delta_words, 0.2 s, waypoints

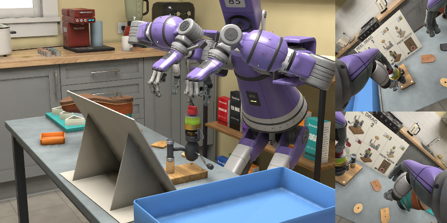R -6 345 1659, 0 100 0, -87 0 -49, 46, tips 15 17 124, 24 77 125, 6 77 125, -10 40 66. L 93 348 1508, 0 100 0, 87 0 49, 22, tips 15 -19 124, 15 -70 125, 6 -43 74, -10 -40 66. Base. Camera 575, 0 24 97, 100 0 0

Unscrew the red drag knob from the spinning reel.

R near 1 open 1t500500500i500500500m500500500r500500500 L left 6 near 6 tipaway 0 open 1t500500500i500497500m500500500r500500500 B500500500
